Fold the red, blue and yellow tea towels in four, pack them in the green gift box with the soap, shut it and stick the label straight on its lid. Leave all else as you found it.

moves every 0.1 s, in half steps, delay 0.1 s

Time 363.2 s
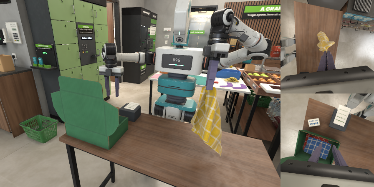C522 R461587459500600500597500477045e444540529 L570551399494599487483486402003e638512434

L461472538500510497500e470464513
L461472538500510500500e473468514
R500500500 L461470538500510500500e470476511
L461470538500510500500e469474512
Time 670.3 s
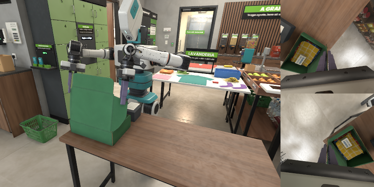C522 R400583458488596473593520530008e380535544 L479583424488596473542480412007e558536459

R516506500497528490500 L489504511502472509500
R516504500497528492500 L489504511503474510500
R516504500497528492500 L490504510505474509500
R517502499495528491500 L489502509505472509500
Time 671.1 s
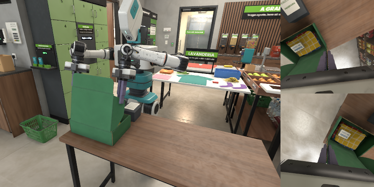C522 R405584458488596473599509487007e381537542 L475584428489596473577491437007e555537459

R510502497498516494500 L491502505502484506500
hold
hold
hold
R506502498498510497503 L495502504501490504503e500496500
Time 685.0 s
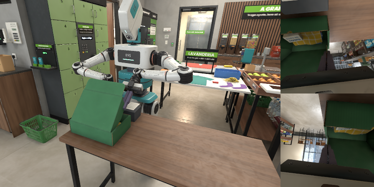C522 R415604469459532415589495455003e376569557 L477601444469558424593504465002e565555462

R502524506488500507500e510520500 L502522509485500507500
R502524506487500505500e512520499 L502522506485502507500
R502522506488500504500 L502520506487502505500
R502516503494500502500 L502512506492500503500e493510501
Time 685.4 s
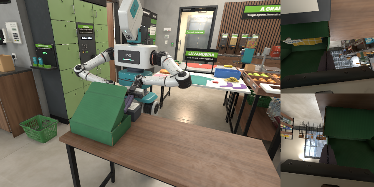C522 R416608470457519412590495456003e378574557 L478606446466546418593505464002e564562463

hold
hold
hold
hold
L502500499502500499520
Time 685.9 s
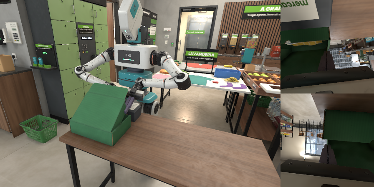C522 R416610471457515411590494456003e379576558 L479608447465542416593505464002e563563463

L503500498
hold
hold
hold
hold
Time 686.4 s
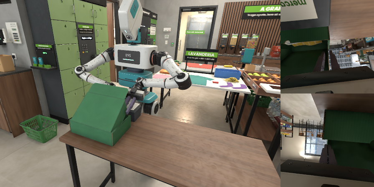C522 R416610471457515411590494456003e379576558 L479608446465542416593504464022e564563463

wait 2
L504498505500498500500
L507496509500496500500
L508494514498494501500
L507494512498494501500
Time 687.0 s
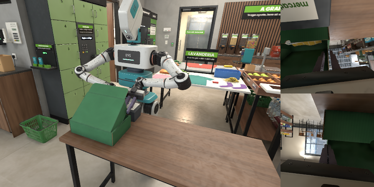C522 R416610471457515411590494456003e379576558 L480607448467542416594505466022e563564463

L507494512500494500500
L509494511500492500497
L508492514500490500500
L508492519501492502500
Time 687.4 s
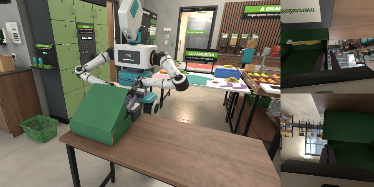C522 R416610471457515411590494456003e379576558 L482606451472542414596505471022e559567463

L497492525501496502495e494564525
L498490520500494503500e517614558
L522494503499486498496e531612569
L541498488498482494500e529570553
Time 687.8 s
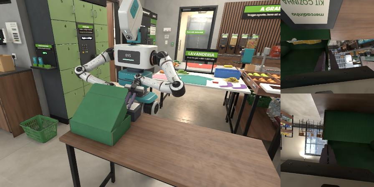C522 R416610471457515411590494456003e379576558 L483604455476543413597506476012e561585473

L544502481499482493497e524552547
L541504478501482494500e522552554
L541504475501486494500e526544553
L538498465501496494500e545516538
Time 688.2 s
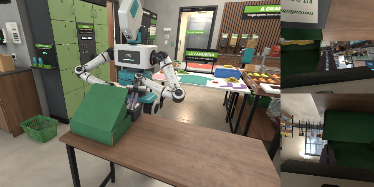C522 R416610471457515411590494456003e379576558 L491604452489544411599502488009e565594481

L535496457501504494500e562482515
L534494453502508496500e568456500
L533494454502508496500e568446495
L533496454502508496500
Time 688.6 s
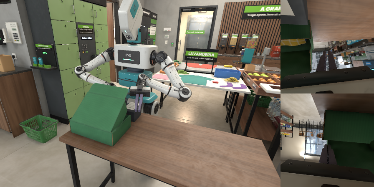C522 R416610471457515411590494456003e379576558 L499603443490546412599498487009e577591486

L530494457503510495500
L513486465504516489500
L498478471505520483505
L493476475506522482500
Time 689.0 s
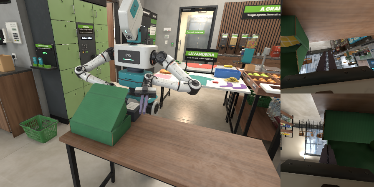C522 R416610471457515411590494456003e379576558 L505601434484548414597493479009e589578485

L493476475506524482503
L493476475506524482500
L495478474506522482505
L495476474506522482500
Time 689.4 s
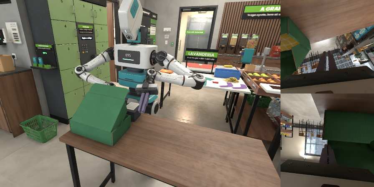C522 R416610471457515411590494456002e379576558 L503596428477555420590481461009e593568483

L493476475506522482506
L493476475506522482500
L491478479505522483503
L482478494505524483500
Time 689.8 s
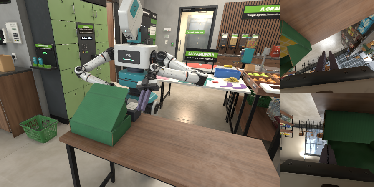C522 R416610471457515411590494456002e379576558 L502591422472563427579472446015e594562481

L477480506505524483500
L473480508505524483500
L472480509502524483505
L472480509502522483500
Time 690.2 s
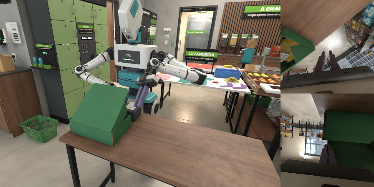C522 R416610471457515411590494456002e379576558 L497586422468569435564465431018e590561477

L473480511504522482500
L475480510505524483500
L473480508505524483505
L473480508504522482500
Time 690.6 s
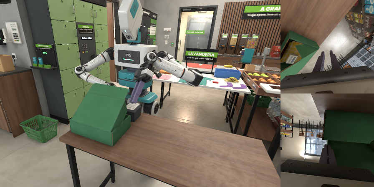C522 R416610471457515411590494456002e379576558 L491581425466575443545460420023e582561471

L475480510504522482500
L475480510503524485500
L471480515503524485511
L459480529505524483500
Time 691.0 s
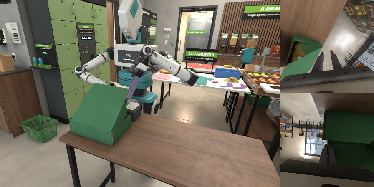C522 R416610471457515411590494456002e379576558 L485576427467581452522457412037e570558464

L449480545506524485508
L445480553506526485500e439470477
L445480553505526486508e447452481
L447480552505526486500e450442485
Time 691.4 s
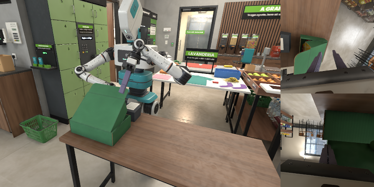C522 R416610471457515411590494456002e379576558 L475572436469587461502460409046e560554460

L453482544506522488500e459448489
L474490525505512493500e476470496
L492498506502504499500
hold
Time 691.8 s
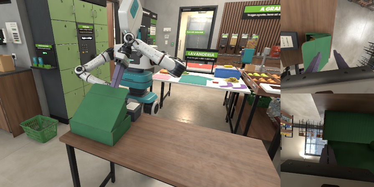C522 R416610471457515411590494456003e379576558 L466569445471591469485463408054e551544458

hold
R500502500500500500500
hold
hold
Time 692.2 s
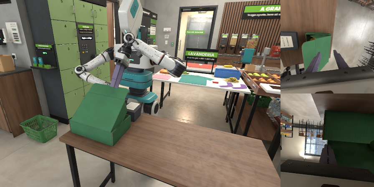C522 R416610471457515411590494456002e379576558 L466569445471590469484463408054e551544458

L500500497
hold
hold
L477498528503510495511e476476498
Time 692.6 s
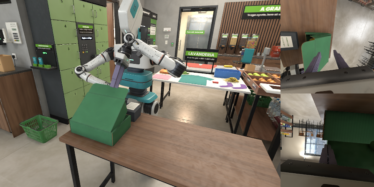C522 R416610471457515411590494456002e379576558 L466569444471590469484463408054e551544458

L455496556504520489521e455456497
L447496565506524488500e442454500
L450498559506522488522e448458502
L461506541504514492500e460472504
